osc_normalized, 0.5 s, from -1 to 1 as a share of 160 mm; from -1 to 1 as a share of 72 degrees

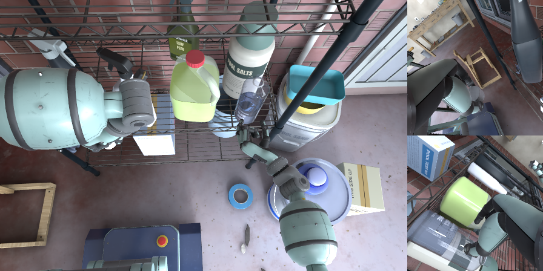R 578 -419 114, 100 -9 0, 9 100 1, 31, tips 15 15 124, 15 78 125, 6 44 74, -10 40 66. L 487 -35 240, 1 0 -100, 1 -100 0, 13, tips 15 -30 124, 14 -71 125, 6 -45 63, -10 -43 56. Camera 261 -227 793, 38 -6 -92, -6 -100 4

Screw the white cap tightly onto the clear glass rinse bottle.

[0.010, -0.031, -0.007, 0.001, -0.001, -0.004, 0.37, 0.000, 0.000, 0.000, 0.000, 0.000, 0.000, 0.000, 0.000, 0.000, 0.000, 0.000, 0.000, 0.000, 0.000, 0.000, 0.000, 0.000, 0.000, 1.00, 0.000, 0.000, 0.000, 0.000, 0.000, 0.000, 0.000, 0.000, 0.000, 0.000, 0.000, 0.000]
